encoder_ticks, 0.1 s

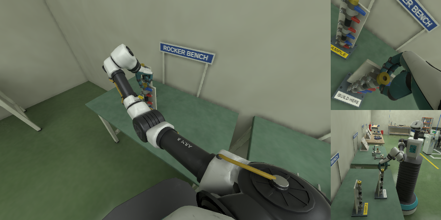R joints 66 -15 54 -44 -103 59, 651 -185 331, 0 0 -100, 45 -89 0, 23, tips 11 28 124, 25 66 125, 6 66 125, -10 41 61, -21 40 55. Torso joints 340. Base. Head -26 44. Camera 87 -39 702, 62 -32 -72, -44 -90 2
2802,1879,2665,1551,875,2725,23,11,28,124,25,66,125,6,66,125,-10,41,61,-21,40,55,340,0,0,2048,1748,2545

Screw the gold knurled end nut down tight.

2834,1878,2593,1539,848,2829,7,20,57,113,21,50,120,6,51,119,-10,41,59,-21,40,53,340,0,0,2048,1750,2545
